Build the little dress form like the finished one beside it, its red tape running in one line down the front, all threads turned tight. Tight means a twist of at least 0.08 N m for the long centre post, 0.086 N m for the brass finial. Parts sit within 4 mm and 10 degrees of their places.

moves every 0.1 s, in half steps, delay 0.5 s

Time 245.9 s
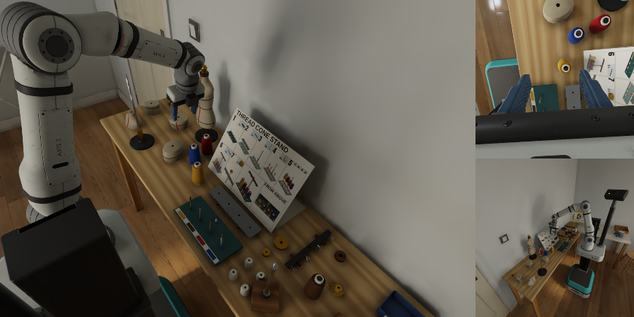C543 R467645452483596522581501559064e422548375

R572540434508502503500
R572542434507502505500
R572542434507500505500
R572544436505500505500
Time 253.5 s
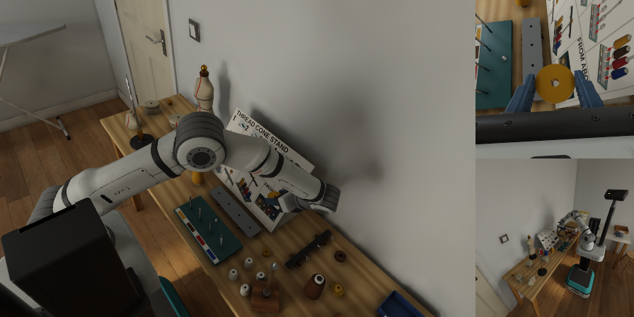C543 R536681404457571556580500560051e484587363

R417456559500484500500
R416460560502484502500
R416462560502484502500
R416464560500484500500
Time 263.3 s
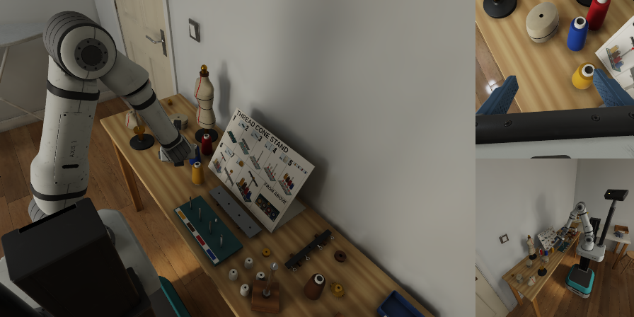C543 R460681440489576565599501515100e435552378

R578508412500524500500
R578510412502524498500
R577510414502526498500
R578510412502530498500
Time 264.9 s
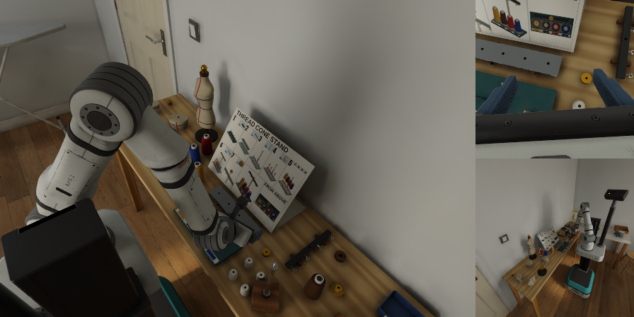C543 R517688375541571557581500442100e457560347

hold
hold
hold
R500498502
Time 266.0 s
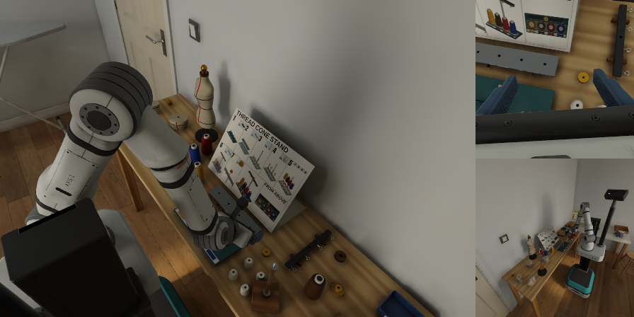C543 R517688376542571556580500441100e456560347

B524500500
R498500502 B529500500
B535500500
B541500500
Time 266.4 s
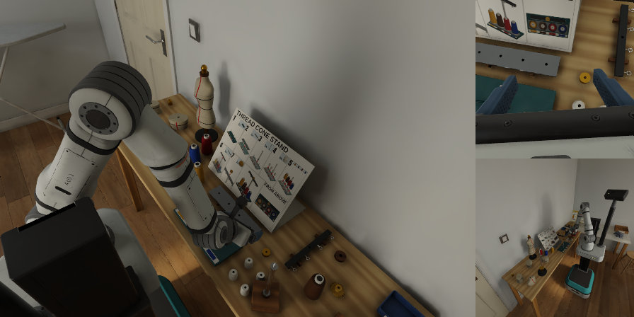C543 R515688377541571557580500441100e455560349

B545500500
B549500499
B553500499
B556500499
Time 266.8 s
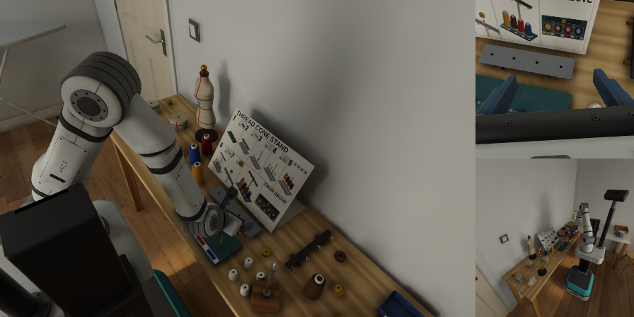C543 R508688387541571557580500441100e447560359

B559500499
B561500499
B563500499
B564500499
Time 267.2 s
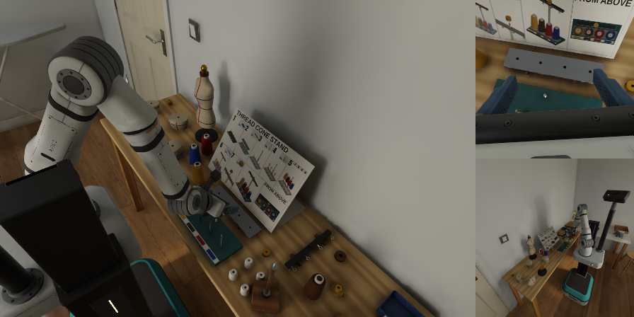C543 R495688404541571557580500441100e434560375

B564500499
B563500498
B562499498
B560499498
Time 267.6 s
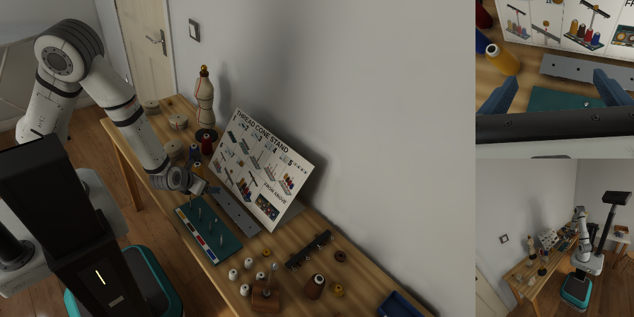C543 R479688424541571556580500441100e418560396

B558499499
B555500499
B551500499
B547500499
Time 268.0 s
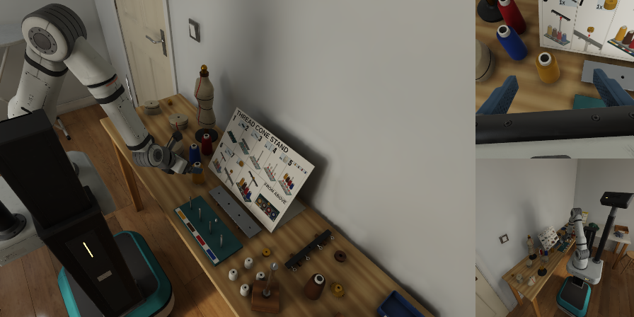C543 R462688446542571556580500440100e401560417

B543499499
B539499499
B533500500
B527500500
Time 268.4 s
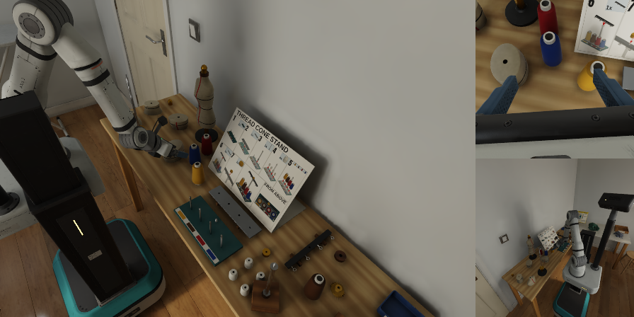C543 R447688465542571556580500440100e387560436

B522500500
B516500500
B509500500
hold
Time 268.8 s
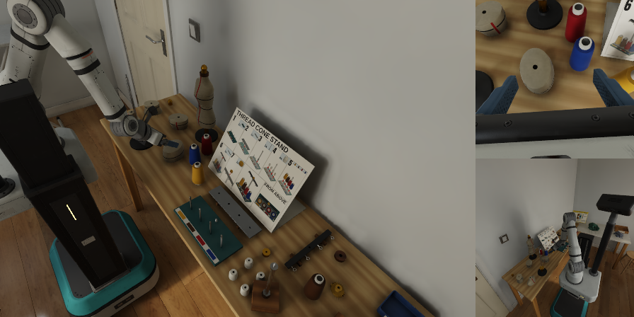C543 R437688478542571556580500440100e376560450

hold
hold
hold
R498512498
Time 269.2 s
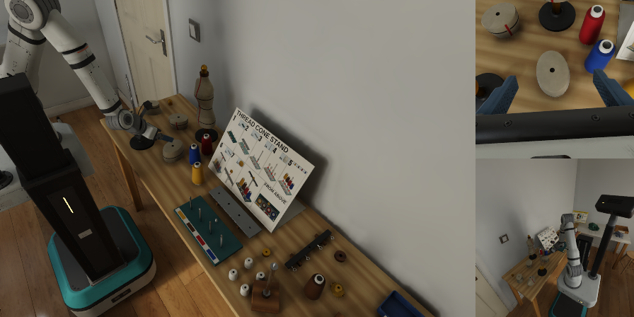C543 R432688484542571556580500440100e372560455

R498528498
R497554495498498500500
R497570495498494502500
R498570500500496500500
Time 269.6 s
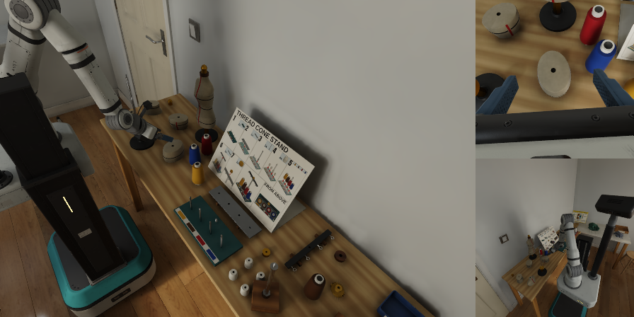C543 R432688484542571556580500440100e372560455

R503560507502502498500
R505540509
R505522509
R503508505
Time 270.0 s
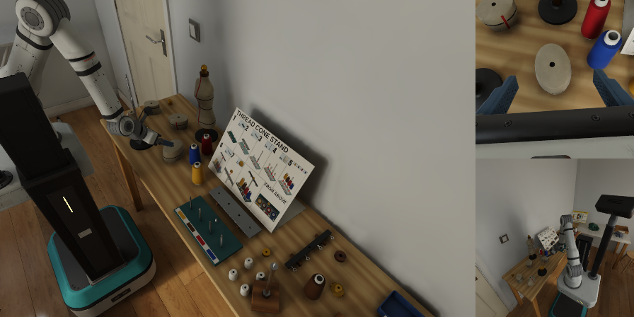C543 R432698483540572556581500442100e381566453

hold
hold
hold
R503512510
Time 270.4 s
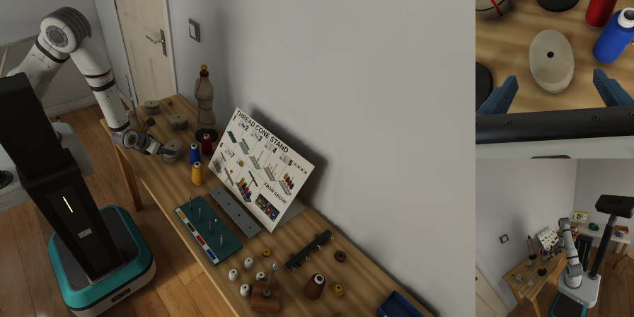C543 R433707484541571557581500441100e390574453

R507526521
R517542537
R526552544
R526550542
R523540534
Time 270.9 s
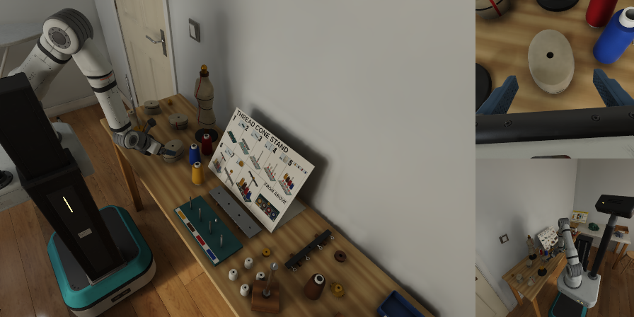C543 R433708484541571557581500441100e391575454

R517526523
R510518516
R505508507
R502502502
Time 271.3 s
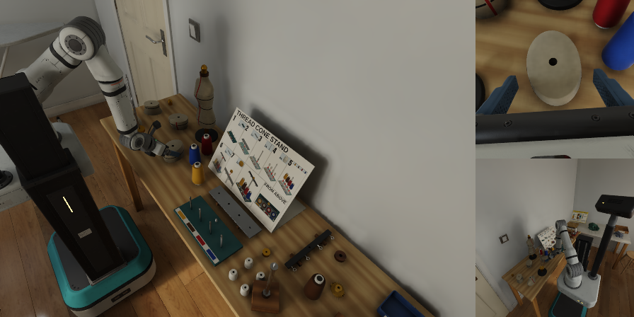C543 R437718492541571557581500441100e399585461

hold
hold
R498500500500500500472
hold
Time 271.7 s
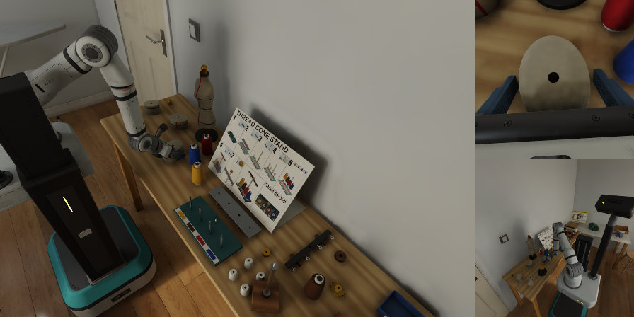C543 R440723497541571557581500441100e402589464

hold
hold
hold
hold
hold
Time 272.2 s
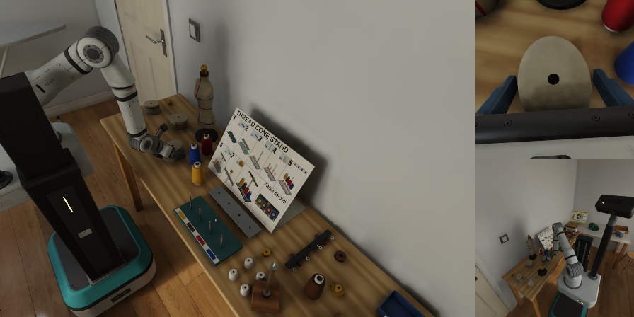C543 R440723497541571557581500441095e402589464

hold
hold
R500484500
R500466502
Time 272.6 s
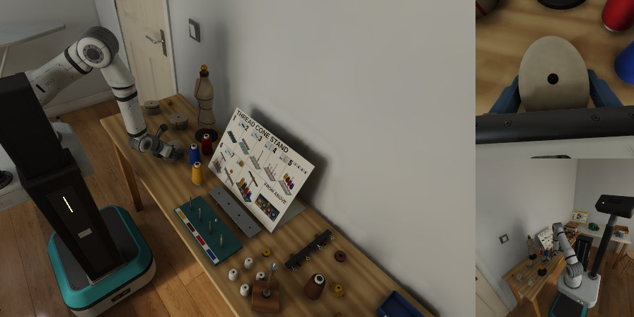C543 R440723497541571557581500441077e402589464

R498442502500496498500
R492422503500490498500
R481408503500482500500
R469402506502474500500
R461406504500470500500
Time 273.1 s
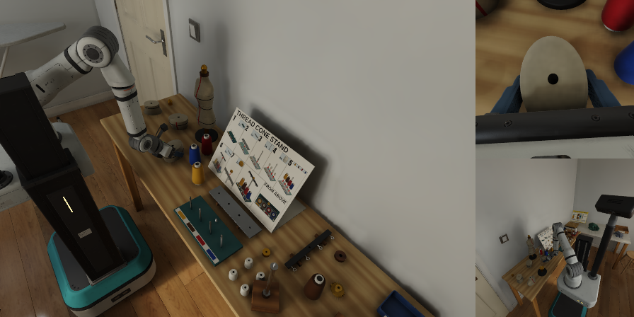C543 R440721497541571557581500441075e400586464

R455412504500470500500
R449412505500468500500
R445410504500464502500
R441408501500462502500
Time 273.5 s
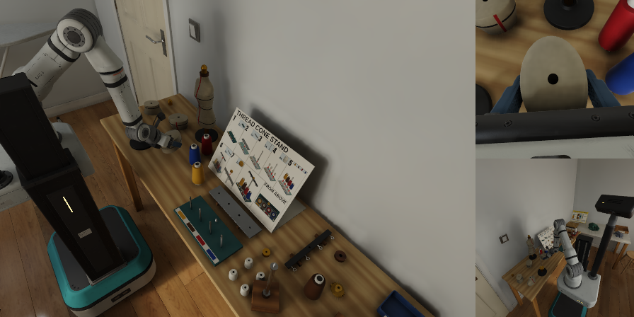C543 R437704498536571561586500449075e387571462

R437408501502462500500
R435408501502462500500
R435408501500462500500
R437408501500462500500
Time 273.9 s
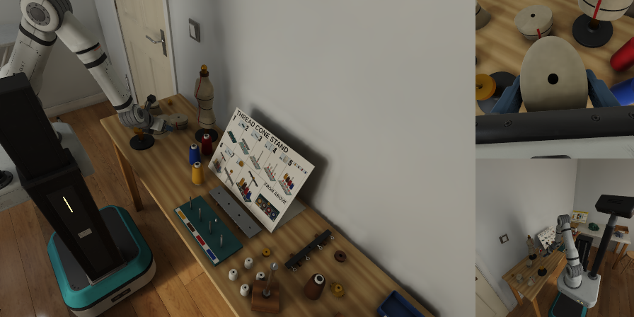C543 R427684499521571567596499470075e370558460

R437408501502462502500
R439410501502462502500
R441412501500462500500
R447418504500462500500
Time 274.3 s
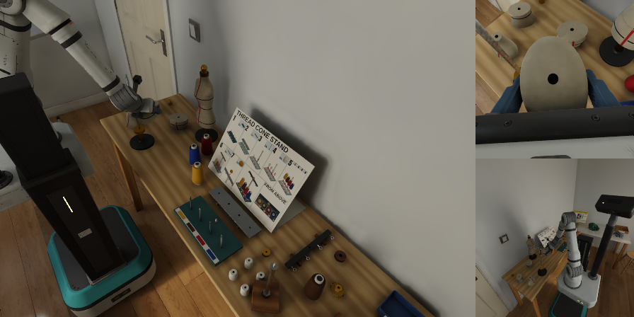C543 R414665498502571570600500498075e352550460

R451428505502462502500
R465444505502466502500
R475462506502472500500
R485478506502480500500
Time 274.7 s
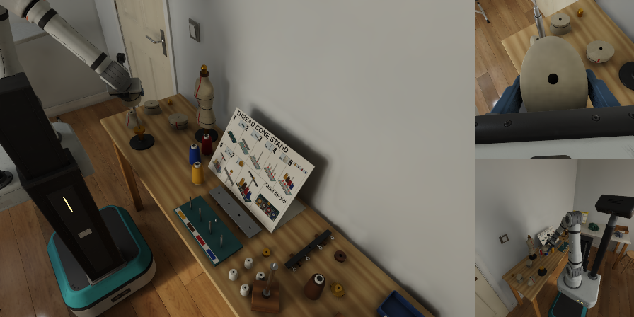C543 R401646498483571568597500525075e336545461

R493490503502488502500
R498496500
hold
hold
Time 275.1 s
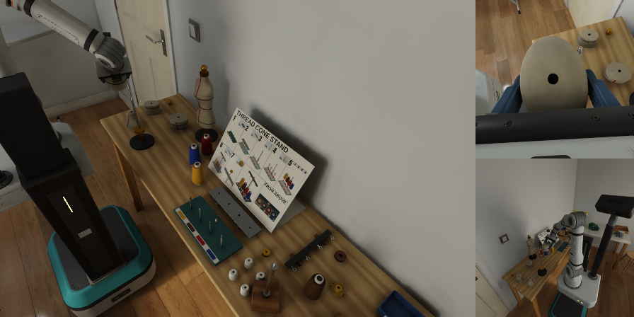C543 R392632499466571561588500548075e330545462

hold
R504500515
R508500529
R515500553
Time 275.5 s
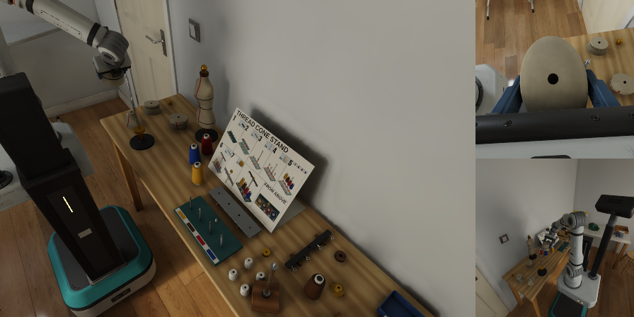C543 R390630499461570559584500555075e331545462

R518500567
R517502565
R513502552
R509510536
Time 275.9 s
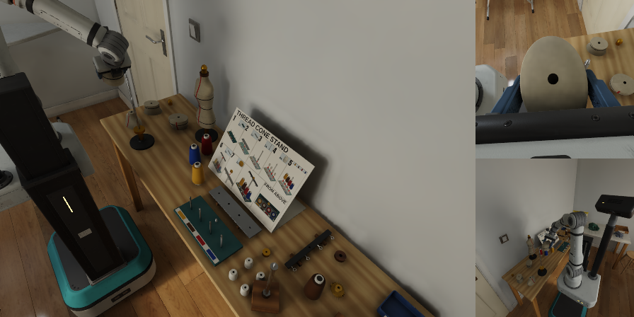C543 R391630501461570559584500555075e332545463

R507518521
R505526509
R500530502
R500528500
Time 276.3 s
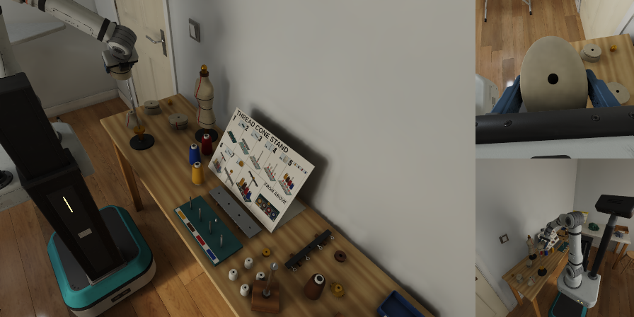C543 R394630514461571559584500555075e336546465

R500522500
hold
R500502500
hold
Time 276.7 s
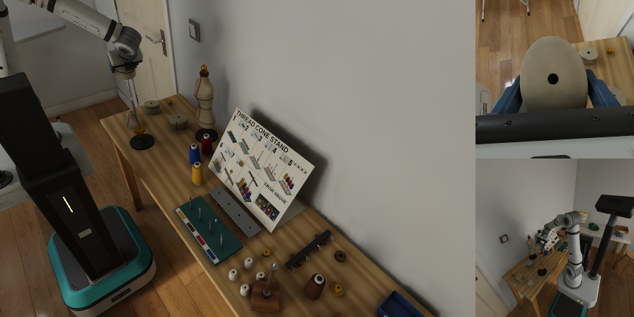C543 R395635518461570559584500555075e340546467

hold
R500512500
R500530500
R500558500
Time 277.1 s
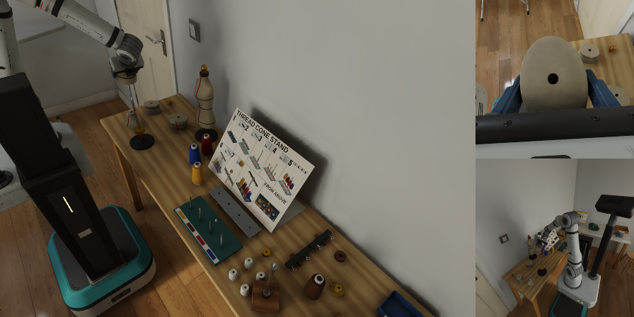C543 R395639518461570559584500555075e342547467

R500580500
R500596500
R500602500
R500602498
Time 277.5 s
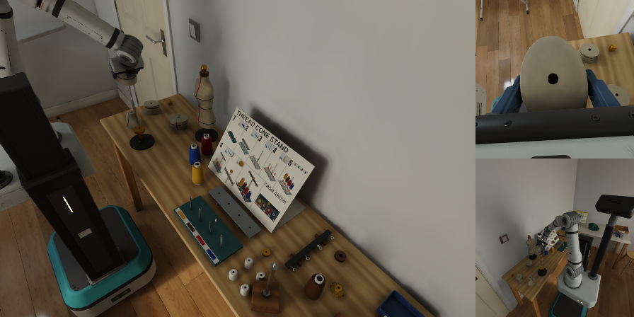C543 R395642518461570559584500555075e343547467

R502602498
R500602498
R500602500498500498500
R500596500
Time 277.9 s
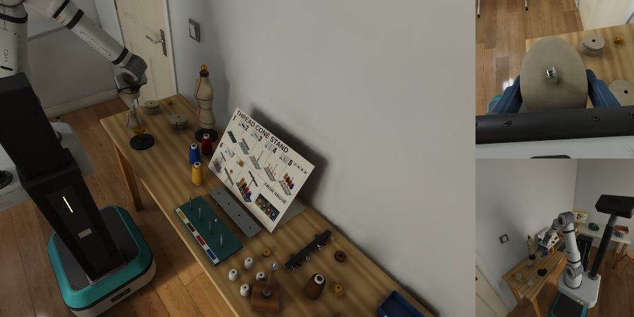C543 R395662518461570559584500555075e356552470

R500586500
R500568500
R500550500
R500534500
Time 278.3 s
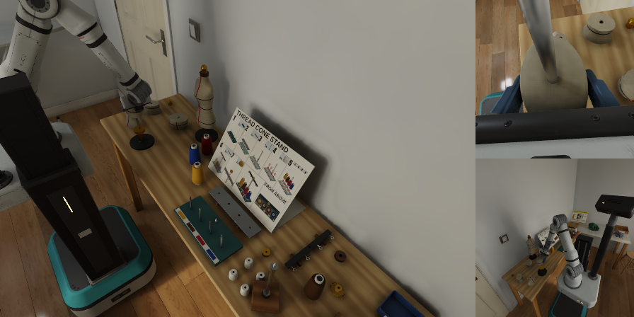C543 R395684518461570559584500555075e373561474

R500522500
hold
R500504498
hold
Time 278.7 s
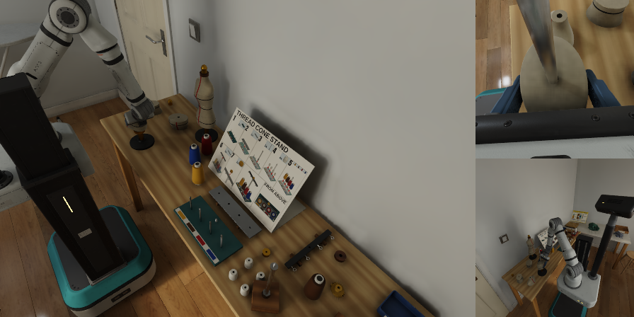C543 R395700518461571559584500555075e385571477

hold
R500504500498500500523
hold
hold
R500500500
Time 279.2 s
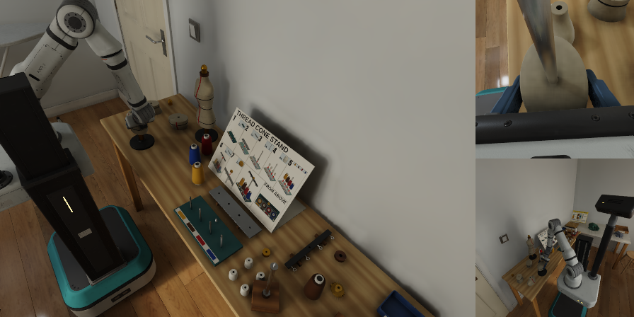C543 R395702518461570560584500555075e387573477

hold
hold
R503494494
R510484485
R518466472
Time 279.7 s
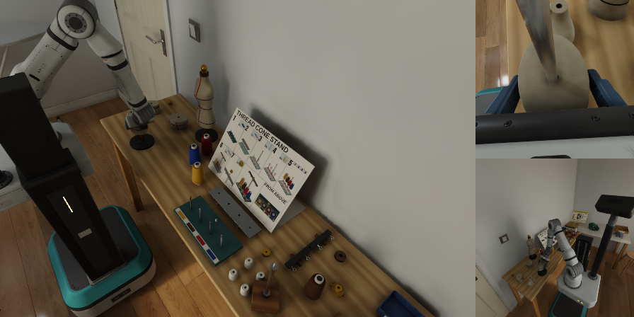C543 R395703518461571559584500555094e387573477

R528448458
R533440454500498500482
R532446460500494500500
R533458483496490499500
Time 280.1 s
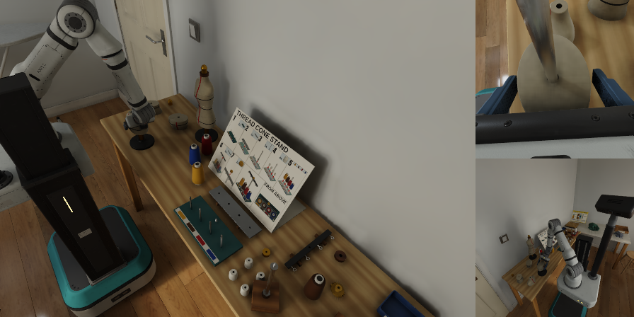C543 R396702518461571559584500555098e387572476

R539466510493482495500
R540472544491474493500
R540480573491470491500
R531492593491470491500
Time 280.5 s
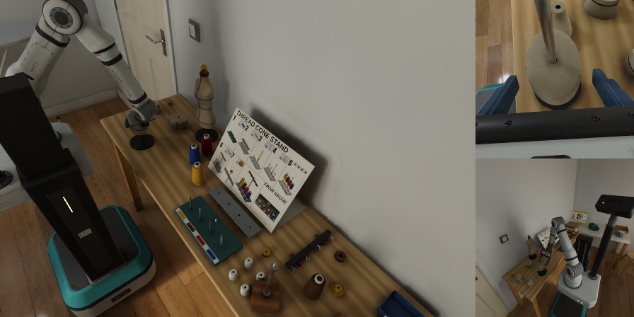C543 R402691509461571559583500556098e381566469

R519500602493470493500
R509508606497472495500
R501516605498474498500
R497522605500474500500
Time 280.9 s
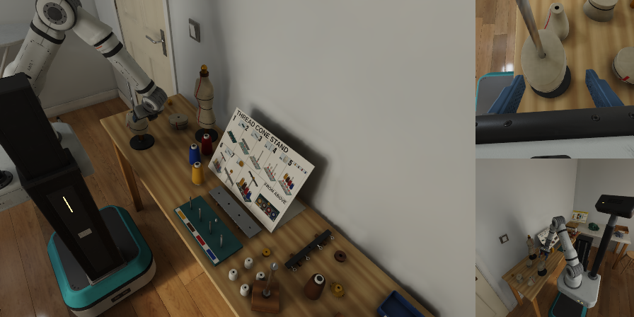C543 R410684513456576548574500568080e380566476

R493528604502474502500
R491534602503474505500
R489540600505472507500
R490546596507470509500
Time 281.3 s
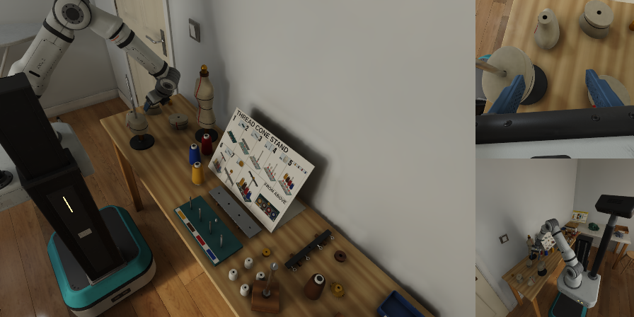C543 R414685535450580534557501582080e383573491

R489552591506470511500
R487556577504472513500
R481556558503476510500
R481546536503484507500
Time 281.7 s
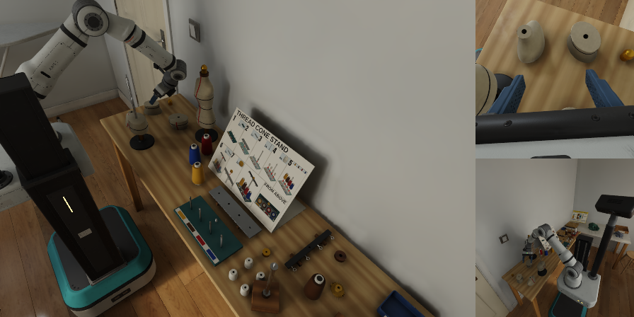C543 R413691557442578524539501592080e387587508

R483530518502490502500
R489516504
hold
R500500500500500500500
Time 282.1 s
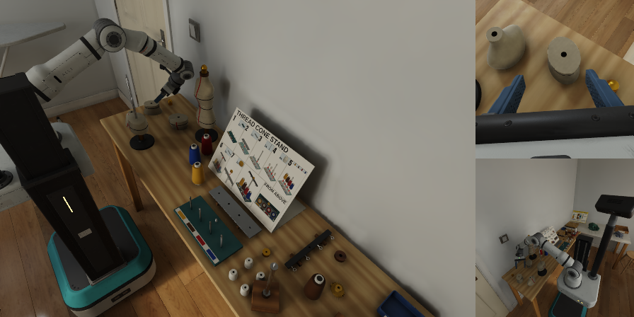C543 R410703576432572512518501598080e390609522

hold
hold
R490508501
R480518501
